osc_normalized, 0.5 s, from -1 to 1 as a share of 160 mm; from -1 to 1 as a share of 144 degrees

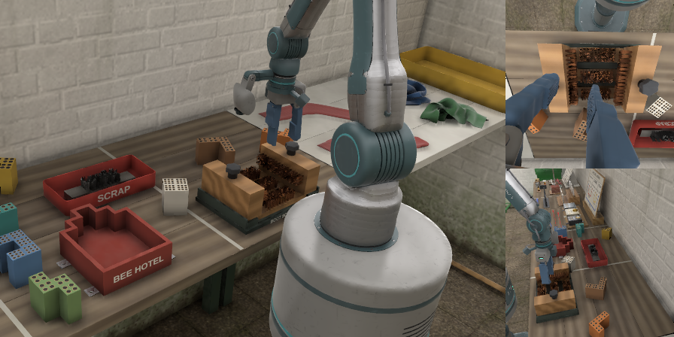R 389 -98 179, 0 1 -100, 23 97 1, 50. Base. Camera -560 900 843, 62 -62 -48, -66 -75 11

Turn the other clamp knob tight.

[-0.009, -0.255, 0.002, 0.003, -0.004, 0.417, -0.12, 0.000, 0.000, 0.000]
